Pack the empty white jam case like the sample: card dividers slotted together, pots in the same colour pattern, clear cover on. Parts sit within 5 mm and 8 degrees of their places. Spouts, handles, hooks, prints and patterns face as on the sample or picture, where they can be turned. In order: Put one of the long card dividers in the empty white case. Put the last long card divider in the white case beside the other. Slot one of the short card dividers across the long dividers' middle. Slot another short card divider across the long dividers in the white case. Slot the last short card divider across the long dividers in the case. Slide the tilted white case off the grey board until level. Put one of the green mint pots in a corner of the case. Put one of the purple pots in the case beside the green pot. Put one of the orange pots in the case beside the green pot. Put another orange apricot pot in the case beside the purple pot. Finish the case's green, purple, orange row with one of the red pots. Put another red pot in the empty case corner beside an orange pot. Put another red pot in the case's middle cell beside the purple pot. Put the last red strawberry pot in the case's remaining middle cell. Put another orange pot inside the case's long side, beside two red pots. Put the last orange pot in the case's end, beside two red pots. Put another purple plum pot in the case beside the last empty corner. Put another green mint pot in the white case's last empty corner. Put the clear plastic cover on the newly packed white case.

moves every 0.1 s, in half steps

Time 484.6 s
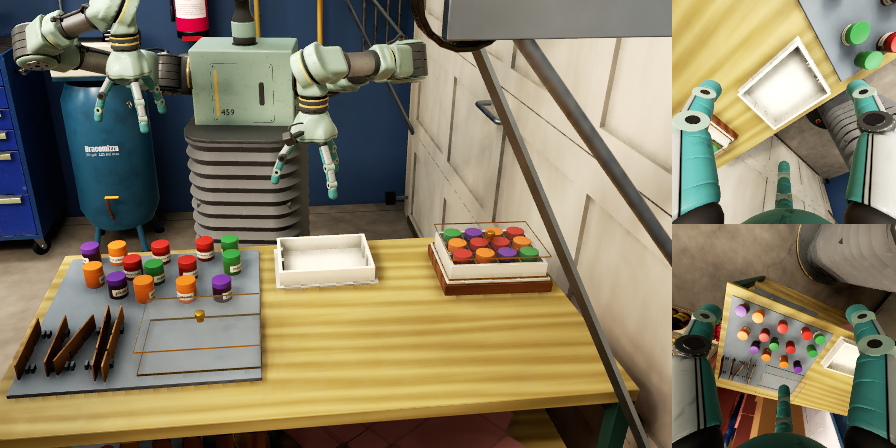C527 R389612602500600500600500498142t500418647i571541647m429541647e330578628 L491635569500600500400500502142t500582647i571459647m429459647e541583618

R501498503 L501498503
B501500503
B502498512
B504496525
B506495537
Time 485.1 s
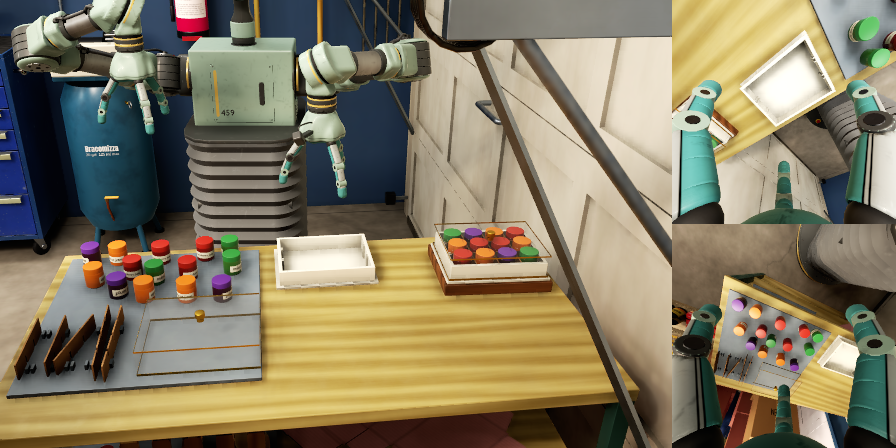C527 R394612598500600500600500503142t500418647i571541647m429541647e332578624 L496635571500600500400500497142t500582647i571459647m429459647e543583621

B508494548
B510493557
B511492566
B512491572
B513491576
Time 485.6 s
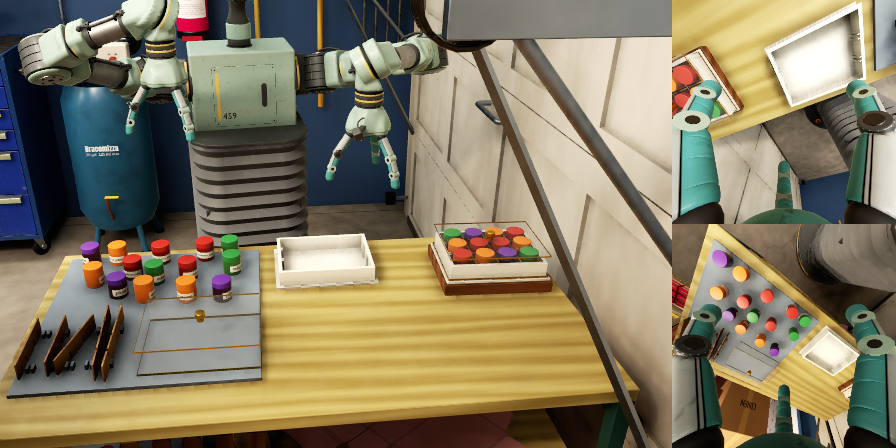C527 R415612585500600500596500526142t500418647i571541647m429541647e348578597 L522635581500600500404500473142t500582647i571459647m429459647e555584640

B514490577
B514490577
B513491575
B512492571
B511492565
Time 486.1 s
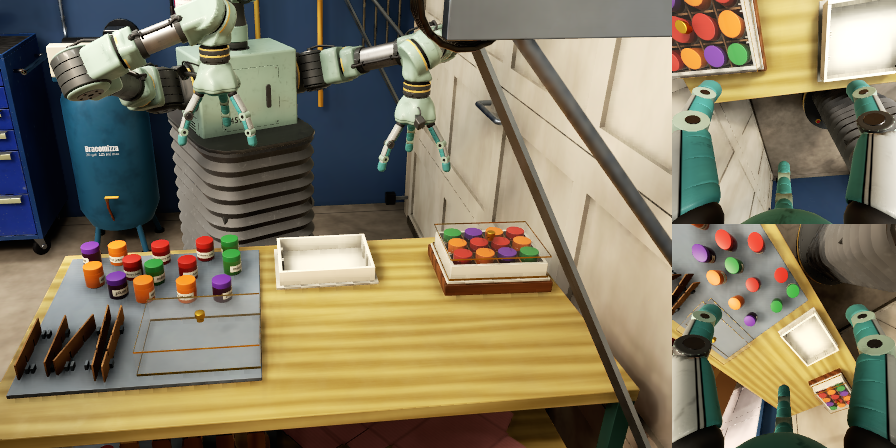C527 R444612575500600500586500552142t500418647i571541647m429541647e377578568 L548635601500600500415500448142t500582647i571459647m429459647e563583668

B510493557
B508494547
B506495536
B504496525
B502498512
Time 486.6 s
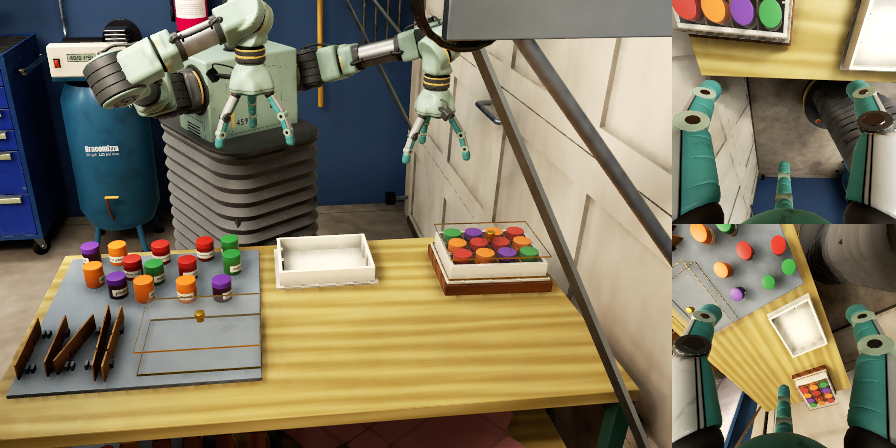C527 R460612574500600500577500564142t500418647i571541647m429541647e397578556 L558635614500600500423500436142t500582647i571459647m429459647e564583684

hold
hold
hold
hold
R488508489500504500500t500502500i499499500m501499500 L501498503
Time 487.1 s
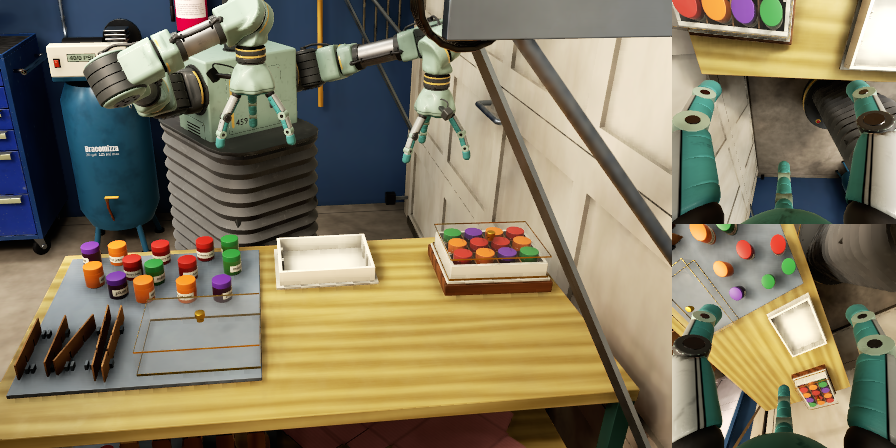C527 R460612574500600500577500563142t500418647i571541647m429541647e397578555 L558635614500600500423500436142t500582647i571459647m429459647e564583684

R473518476500506500500t500510500i492495500m508495500 L500498507500498500500
R454534458500510500500t500512500i490494500m510494500 L504498512
R439546444500512500500t500510500i491495500m509495500 L503496517500496500500
R428556431500516500500t500507499i491495499m509495499 L506496519500496500500
R423560425500516500500t500506500i491495500m509495500 L507496522500494500500
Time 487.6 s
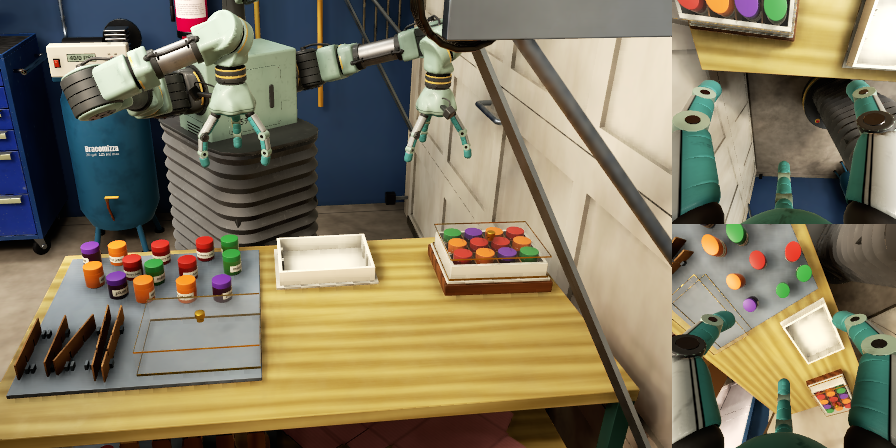C527 R449621563500600500582500557116t500433647i557533647m443533647e386584554 L560635617500600500424500435142t500582647i571459647m429459647e565584687

R421562421500516500500t500505500i491495500m509495500 L510498524500494500500
R419564420500516500500t500506500i490494500m510494500 L511498527500492500500
R419564420497516501500t500507500i490494500m510494500 L513498531500492500500
R419564420497516501500t500508500i490494500m510494500 L512498532500492500500
R419564420497516501500t500508500i490494500m510494500 L513498533500492500500
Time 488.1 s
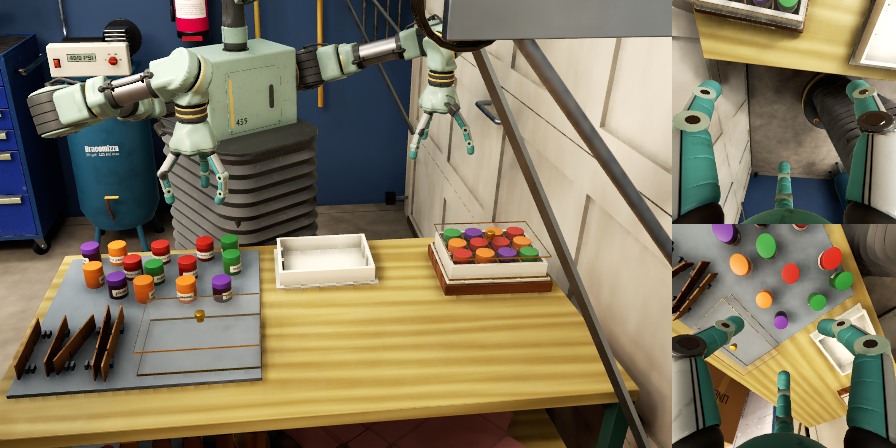C527 R432635546500600500588500547087t500444647i542524647m458524647e367594556 L562635622500600500428500431142t500582647i571459647m429459647e566584692

R419564420500516500500t500508500i490494500m510494500 L513498533500492500500
R419564420500516500500t500508500i489494500m511494500 L513498533500492500500
R420564423500516500500t500508500i489494500m511494500 L515498535500490500500
R420562423497516501500t500512500i489494500m511494500 L516498533500490500500
R418562422497516501500t500512500i489494500m511494500 L516498533500492500500
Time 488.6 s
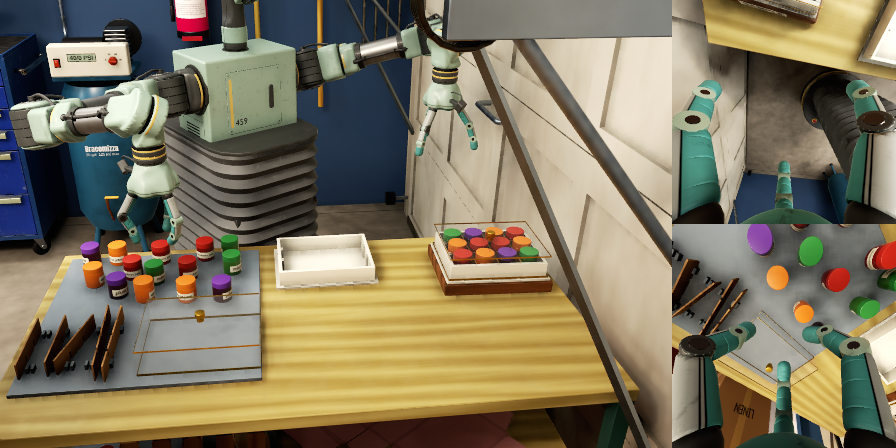C527 R416649528500600500593499536053t500458647i527515647m473515647e355602560 L565635629500600500433500426142t500582647i571459647m429459647e568585699

R419564420499516502500t500512500i489494500m511494500 L513498531500492500500
R419564420499516502500t500512500i489493500m511494500 L513498531500492500500
R422564422499516502500t500513500i495497500m505497500 L512498528500492500500
R425566426497514501500t500513500i495497500m506497500 L511498527500494500500
R433568435498514499500t500513500 L510498524500494500500
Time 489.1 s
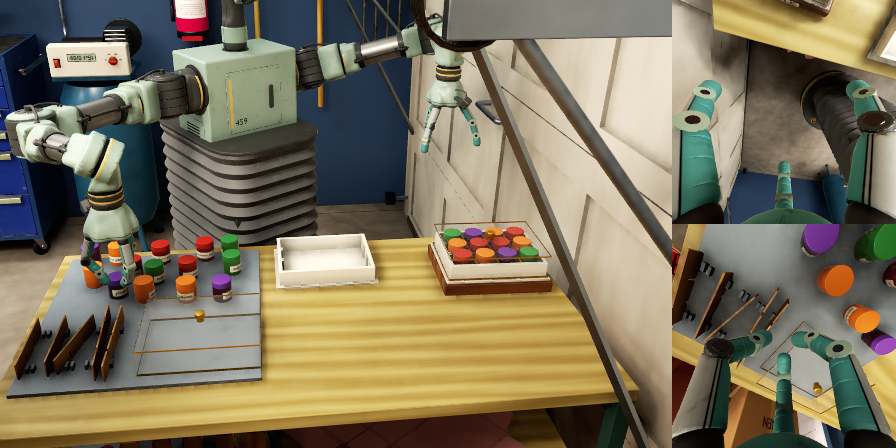C527 R399663512500600501597500526022t500478647i516509647m485509647e350608562 L568635634500600500437500423142t500582647i571459647m429459647e568585704

R443568446498514499500t500507497i488493495m512493495 L507498522
R460560463497514501500t500503499i498499499m501499499 L506498516500496500500
R476548479499512502500t500502500 L505498513
R490528490
R497512498
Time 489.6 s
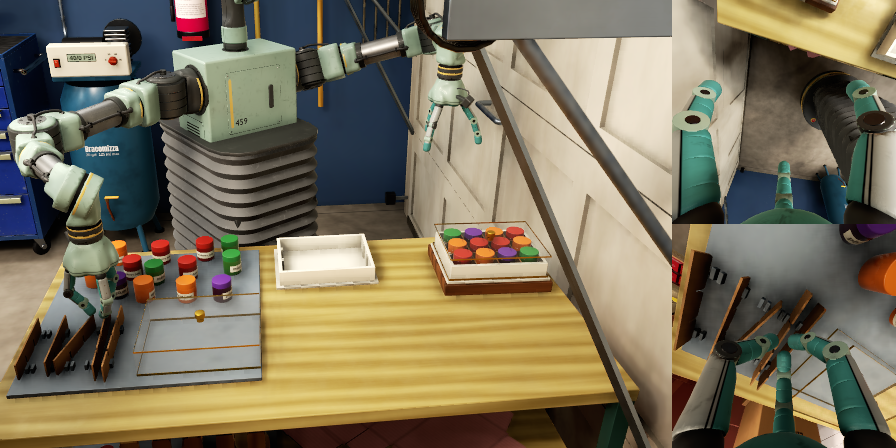C527 R392674505500600500598500517014t500484646i513507646m487507646e351612562 L569635637500600500438500421142t500582647i571459647m429459647e569586707

hold
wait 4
R501494506 L499496504
hold
hold
hold
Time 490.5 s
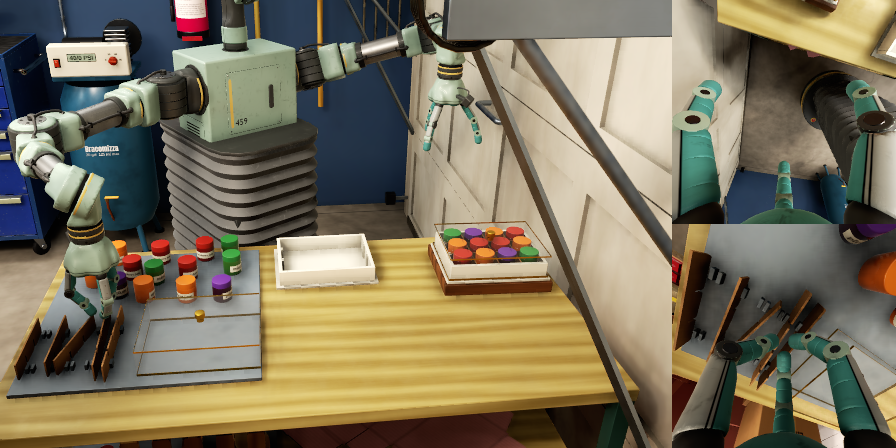C527 R392674505500600500598500517014t500485646i513507646m487508646e351612562 L569635637500600500438500421142t500582647i571459647m429459647e569585707

hold
R501504503
R501512503498500499500
R501518503
R501520503
R501520503
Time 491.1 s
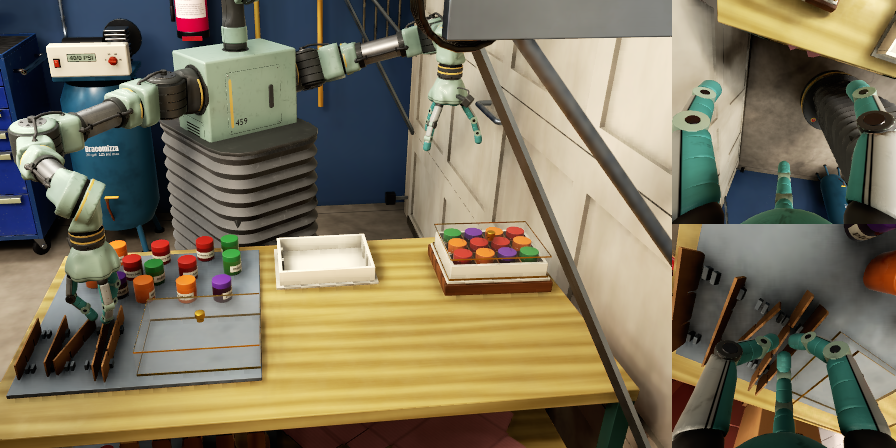C527 R392678505500600500599500517014t500485646i513507646m487508646e350613562 L569635637500600500438500421142t500582647i571459647m429459647e569585707

R499520504
R501518503
R501514503t500503500i497499500m503498500
R501510503t500504500i497498500
R501506503t500504500i496498500m504498500
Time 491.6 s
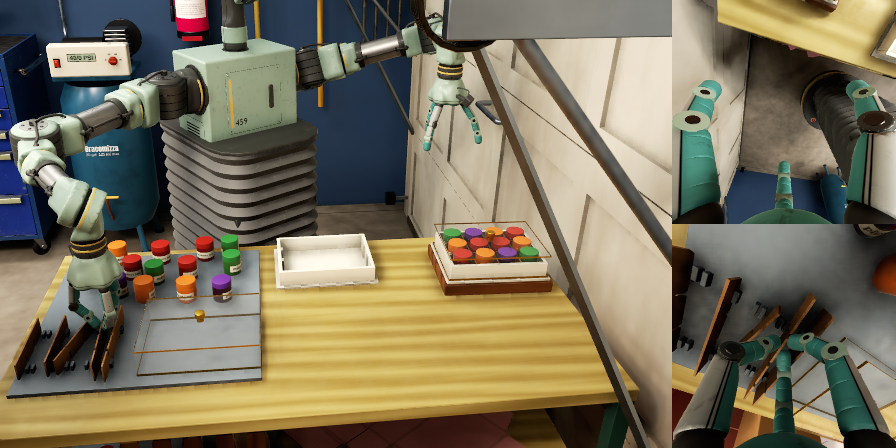C527 R392682505500600500598500517009t500488646i511506646m489506646e351614562 L569635637500600500438500421142t500582647i571459647m429459647e569585707

Rt500504500i496498500m504498500
Rt500502500i496498500m504498500
Rt500499500i496497500m500499500
Ri496497500m499500500
Rt500502499i499498499m502499499
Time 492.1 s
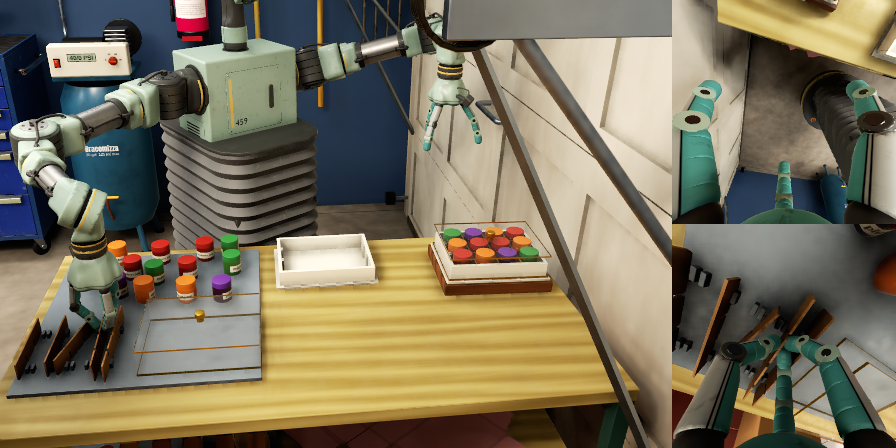C527 R392682505500600500599500517005t500488647i507505647m491505647e351615562 L569635637500600500438500421142t500582647i571459647m429459647e569585707

Rt500507497i493495495m508495496
Rt500512495i488492491m514492492
Rt500514493i485490489m516490490
R499486502
R498466503
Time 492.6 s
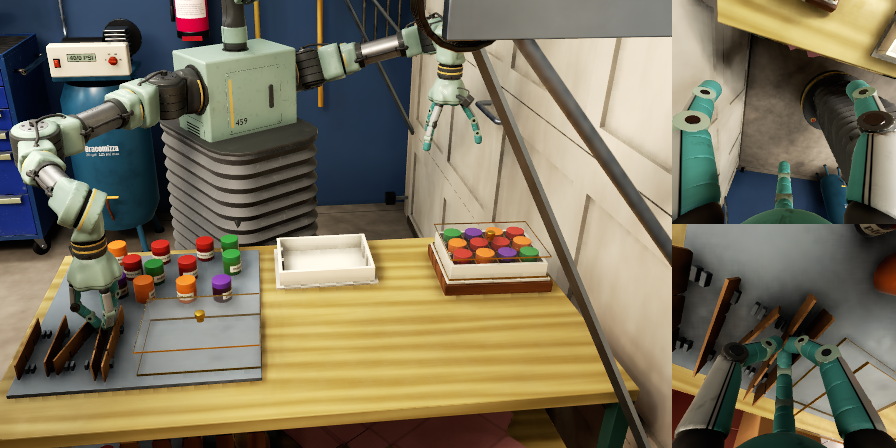C527 R392682505500600500598500517000t500490646i506504646m494504646e351615562 L569635637500600500438500421142t500582647i571459647m429459647e569585707

R499436504
R501406503
R514392515500496500500
R538396533500488500500
R567420558502476501500e513468495
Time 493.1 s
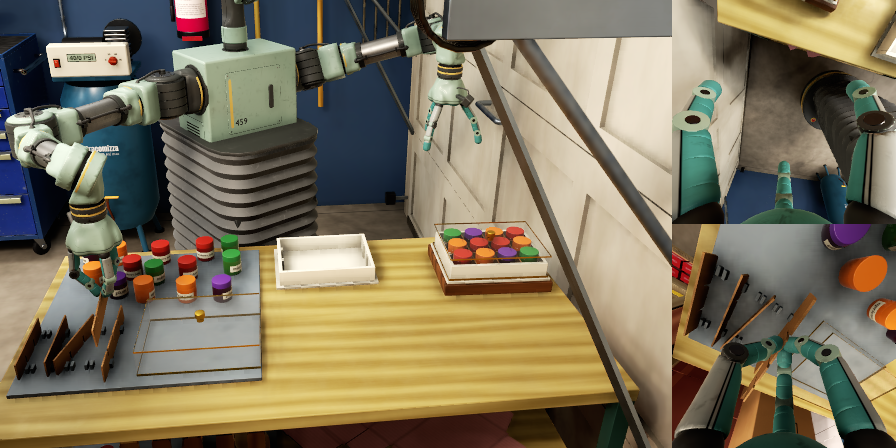C527 R396663508500600499598500521000t500490646i506504646m494504646e350609562 L569635637500600500438500421142t500582647i571459647m429459647e569585707

R589450576502464501500
R601476586502458501500
R606490593502454501500
R608494594500454500500
R606496593500454500500
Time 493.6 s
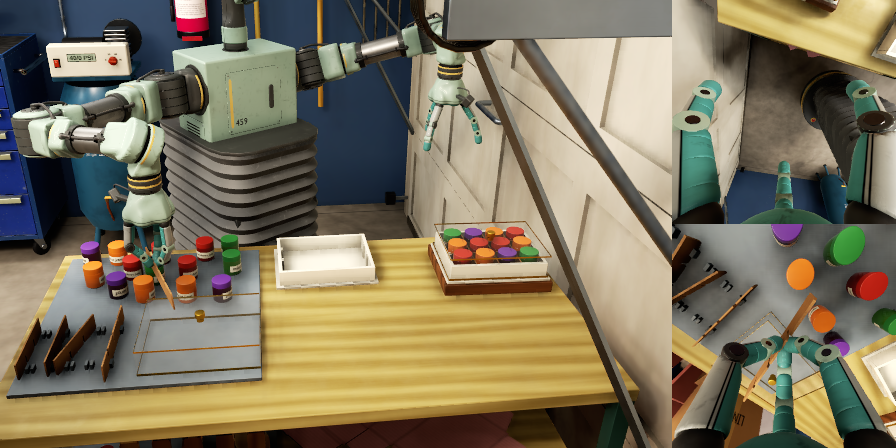C527 R417659526499600500587501550000t500490646i506504646m494504646e355606560 L569635637500600500438500421142t500582647i571459647m429459647e568585707

R607498591500454500500
R607498591502454501500
R607498591502454501500
R606498593502454501500
R606498593502454501500
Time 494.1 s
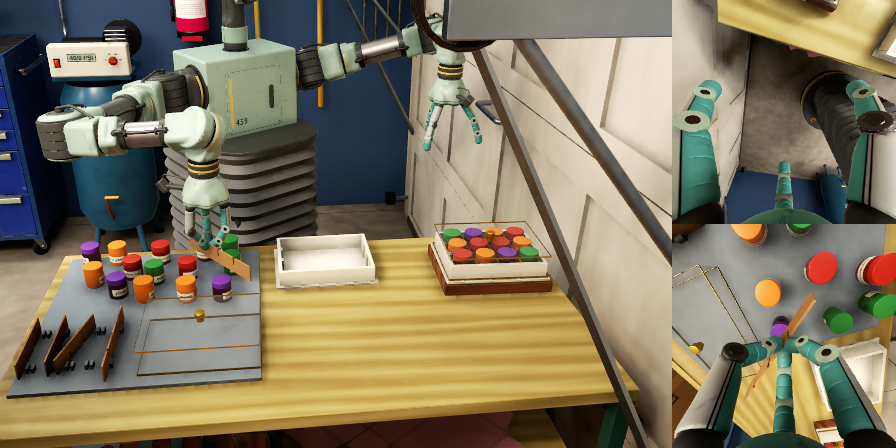C527 R440659544498600500565501576000t500490646i506504646m494504646e369606554 L569635637500600500438500421142t500582647i571459647m429459647e568585707

R606498593502454501500e606488476
R606496593500454500500e613488481
R607496591501454498500
R606496593503454499500
R607498591503454499500
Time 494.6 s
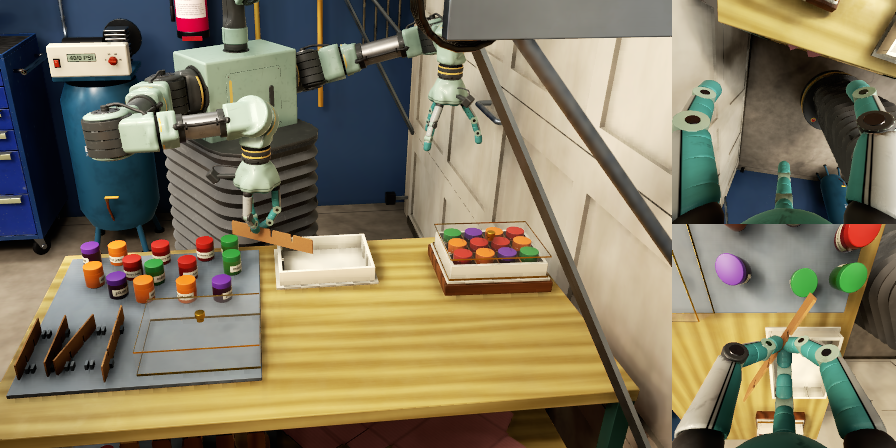C527 R463659563498600500536501593000t500490646i506504646m494504646e393604550 L569635637500600500438500421142t500582647i571459647m429459647e568586707

R605500592502454501500
R605506592502454501500
R596522583502454501500
R580546570502454501500
R556560549501458498500
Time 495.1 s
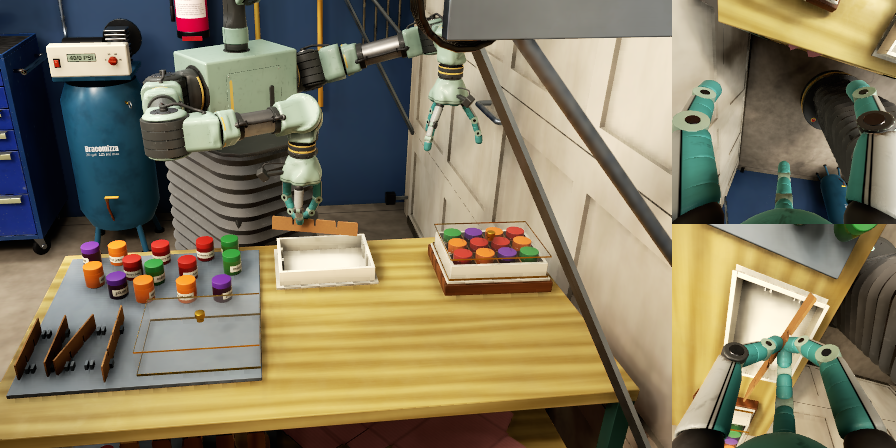C527 R484664580496600500503500600000t500490646i506504646m494504646e419605553 L570635638500600500438500421142t500582647i571459647m429459647e568586707

R531560529501462498500
R511544512501472498500
hold
R497508501
R497500501
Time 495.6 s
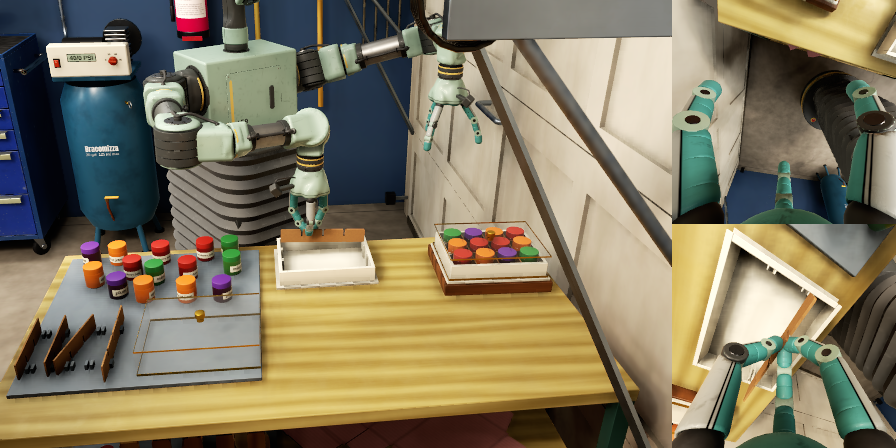C527 R486671583497600500488500599000t500490646i506504646m494504646e424609554 L569635637500600500438500421142t500582647i571459647m429459647e568586707

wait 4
R496498499
hold
R496498499
R496498499
hold
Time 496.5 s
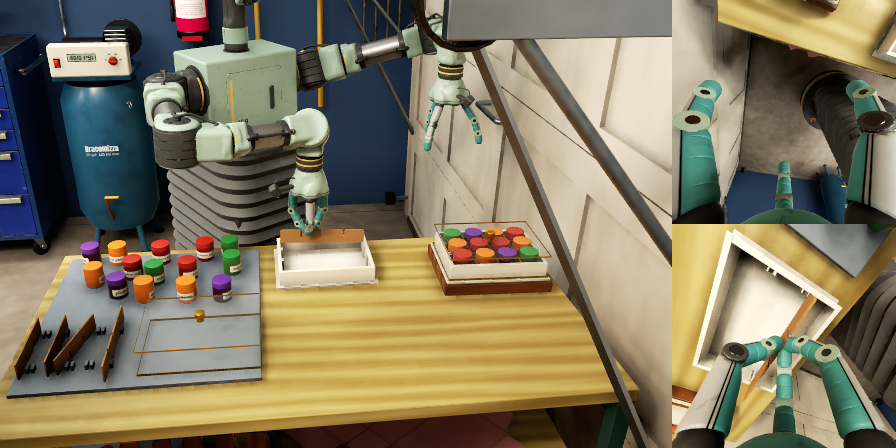C527 R486671582497600500488500599000t500490646i506504646m494504646e424609554 L569635638500600500438500421142t500582647i571459647m429459647e568586707

hold
hold
R496500502496500499500
R498502503491500499500
R498504503488500496500
R498506503488500496500
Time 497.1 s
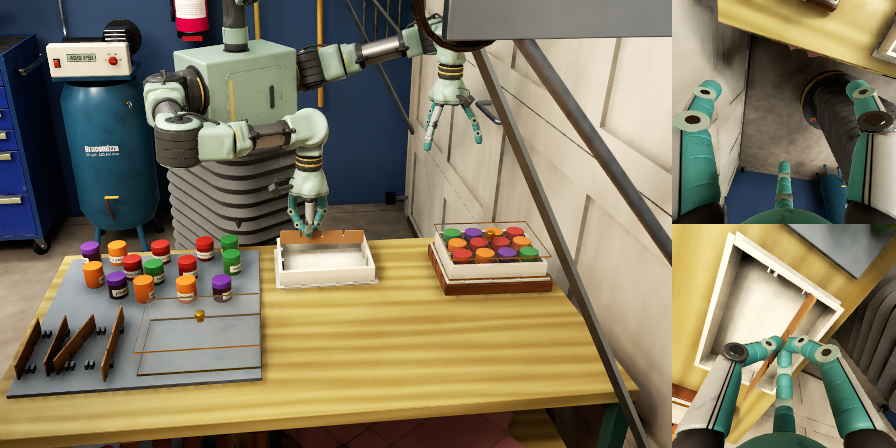C527 R486672583498600495488505599000t500490646i506504646m494504646e425609554 L569635638500600500438500421142t500582647i571459647m429459647e568586707

R498506503
R497508501
R499508502498500499500
R499508502
R502506501
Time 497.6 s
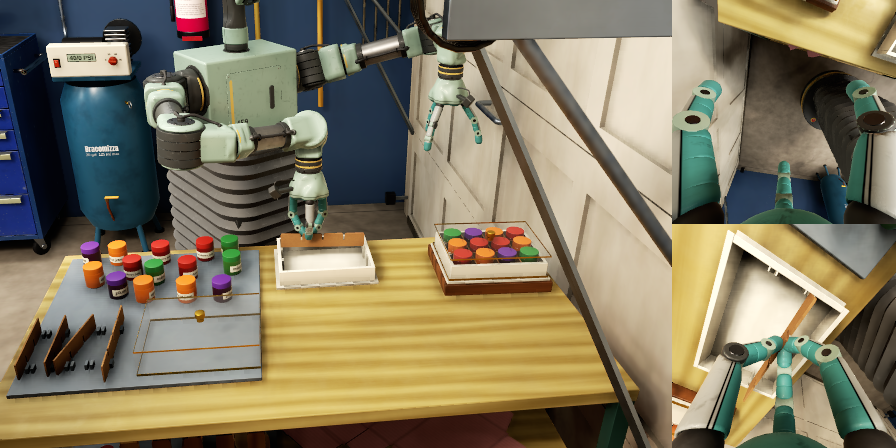C527 R486674583498600492488507599000t500490646i506504646m494504646e425610554 L569635638500600500438500421142t500582647i571459647m429459647e568586707

R500506500
R498508499499500497500
R497512501
R494516501501500496500
R494520501501500496500
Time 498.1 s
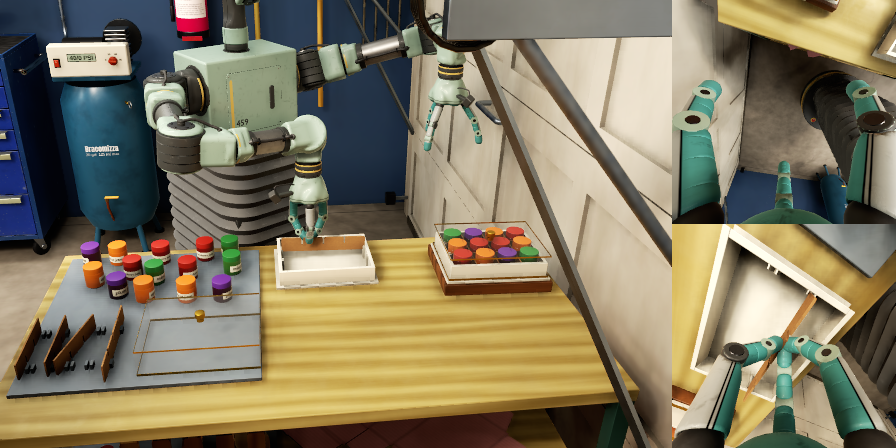C527 R486677583500600492488508599000t500490646i506504646m494504646e425612554 L569635638500600500438500421142t500582647i571459647m429459647e568586707

R494524501501500496500
R496524499
R497522501
R497518501
R497512501
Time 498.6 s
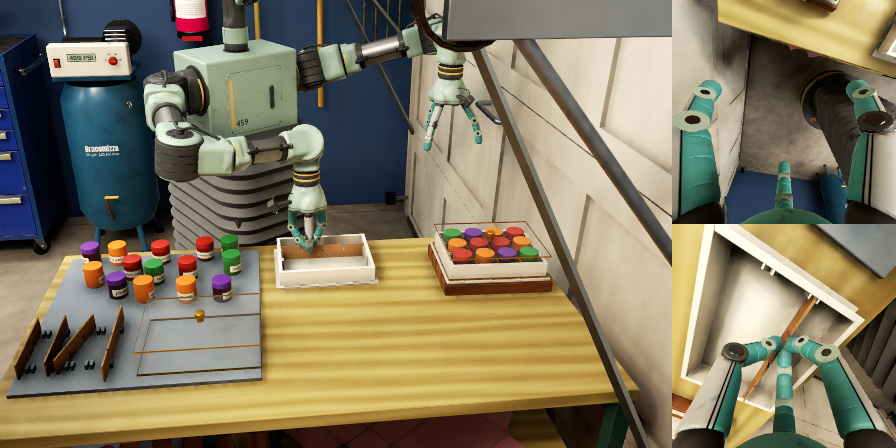C527 R486682583501600493488508599000t500490646i506504646m494504646e424616554 L569635638500600500438500421142t500582647i571459647m429459647e568586707

R497508501
hold
hold
hold
R497500501i486491490m514491490
Rt500507496i492495494m508495494
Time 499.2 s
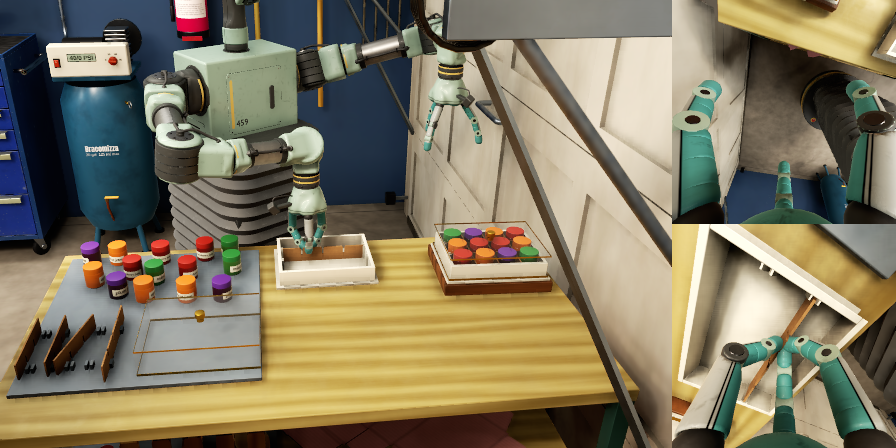C527 R486683583502600492488508599000t500490646i506504646m494504646e424617554 L569635638500600500438500421142t500582647i571459647m429459647e568586707

Rt500496499i504501499m496502499
Rt500489501i512506501m488506501
Rt500488501i514507501m488506502
R499492502t500491501m490505502
R497476501t500497500i505503501
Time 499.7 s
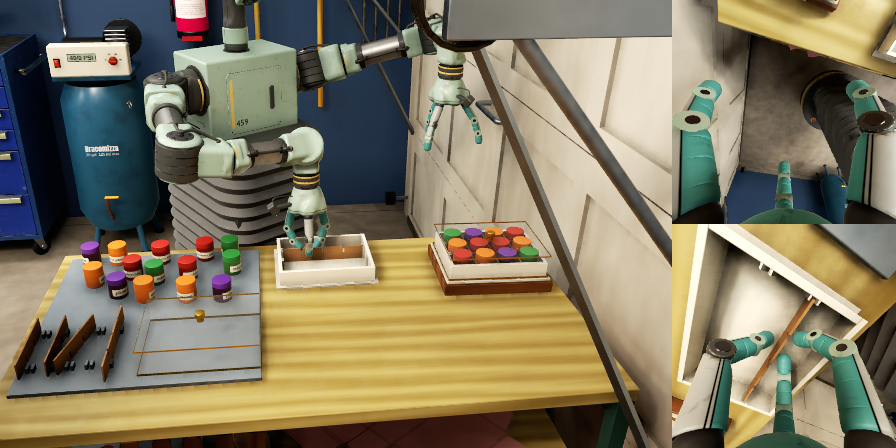C527 R486683583502600492488508599027t500478647i519511646m482510647e424617554 L569635638500600500438500421142t500582647i571459647m429459647e568586707

R494454498501498498500t500502500i499500500m501499500
R478434482500490500500t500506498i493496498m507496497
R457426463500478500500t500503500i497498500m502499500
R430440440499466502500t500504499i495497498m505497498
R412462423499456502500t500499501i501501501m499501501
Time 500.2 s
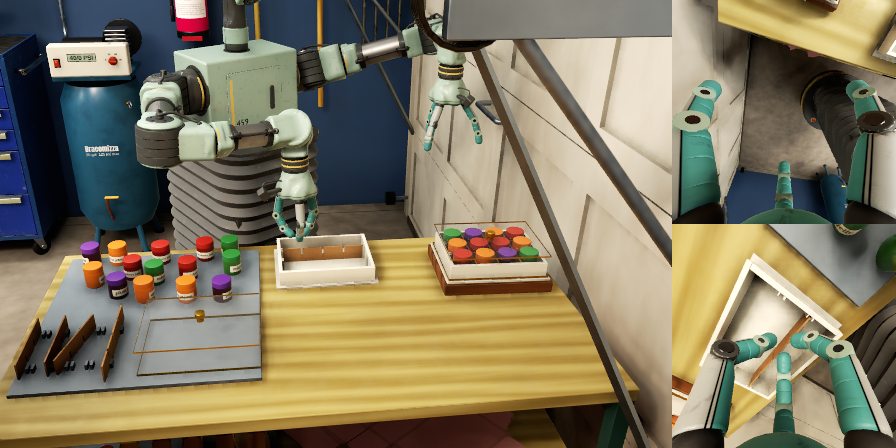C527 R481672578502600492478508597018t500482646i515509646m485508646e416608552 L570635638500600500438500421142t500582647i571459647m429459647e568586707

R400482412501450503500m499501501
R397490407501448503500i502501501
R395496408501448503500
R395496408501446503500
R395498408501446503500m499500500
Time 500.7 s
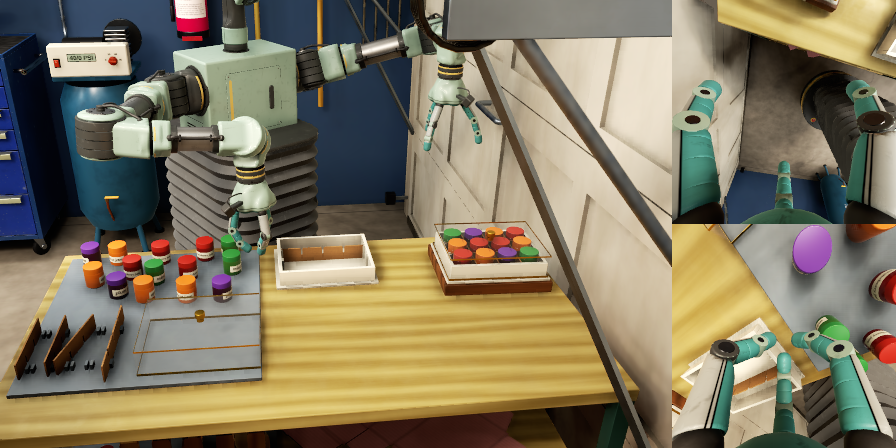C527 R458669556503600494441507580021t500481647i516509646m485509647e389604550 L569635637500600500438500421142t500582647i571459647m429459647e568586707

R397496407501446503500
R397498407501448503500
R397496407501448503500
R398498408501448503500
R398496408501446503500
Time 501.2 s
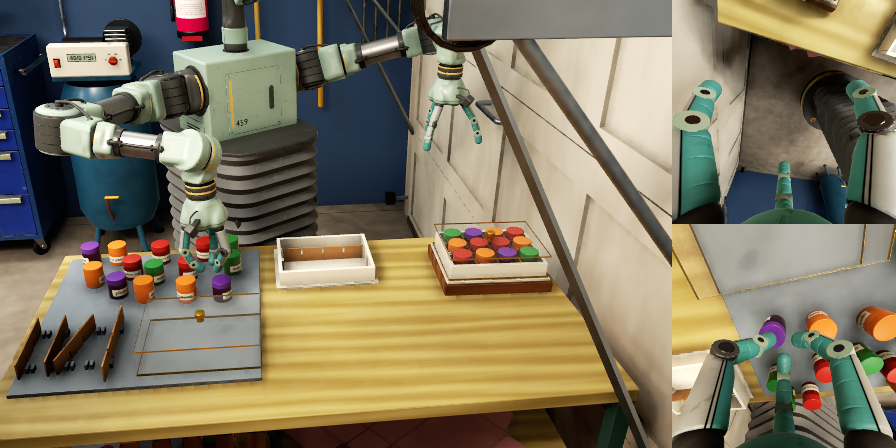C527 R438669539504600496417505556021t500481647i516509647m484509647e367603555 L569635637500600500438500421142t500582647i571459647m429459647e568586707

R397498410501446503500
R397496407501446503500
R395496408501446503500e465496515
R398496408501446503500e479494510
R398498408499446504500e488492506
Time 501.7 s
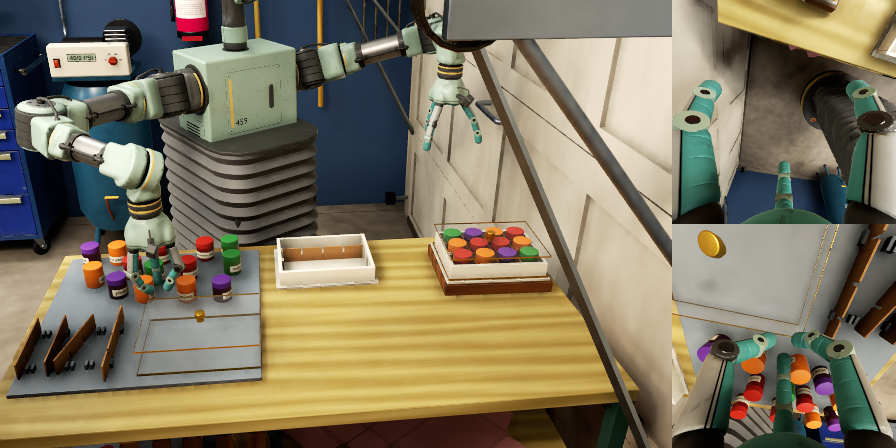C527 R414669517503600499401503517021t500481647i516509647m484509647e356603559 L569634637500600500438500421142t500582647i571459647m429459647e568585707

R399502411499448504500
R409512418501454503500
R423524432501462503500
R450536456501474503500
R476538479
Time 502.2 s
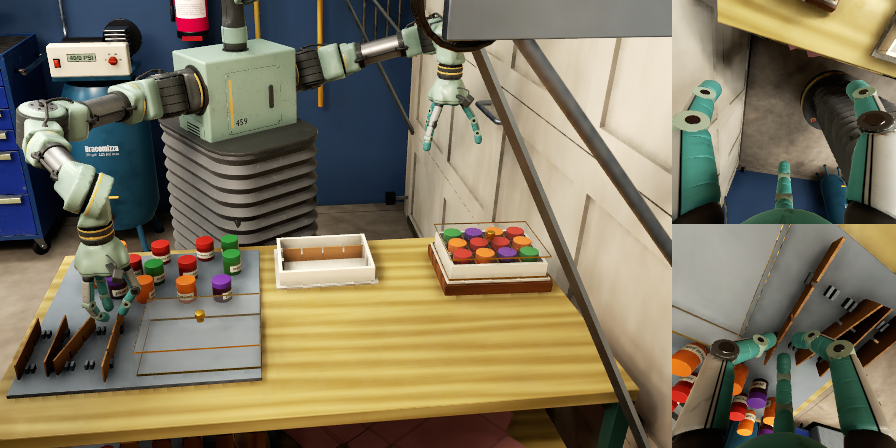C527 R398674502501600501401501489021t500481647i516509647m484509647e357604559 L569635637500600500438500421142t500582647i571459647m429459647e568586707

R492528494
hold
L499498504
hold
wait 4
R504496505
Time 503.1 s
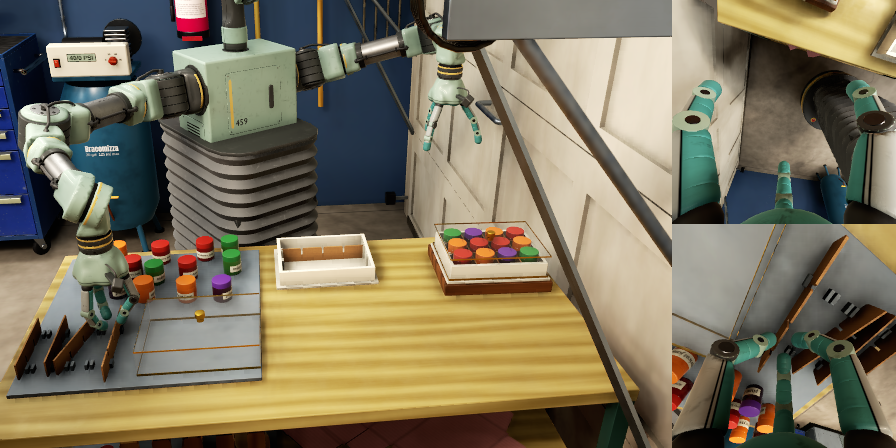C527 R397677501501600500401501488021t500481647i516509647m484509647e357605559 L569635637500600500438500421142t500582647i571459647m429459647e568586707

hold
hold
hold
hold
R501502503
R501510503499500502500
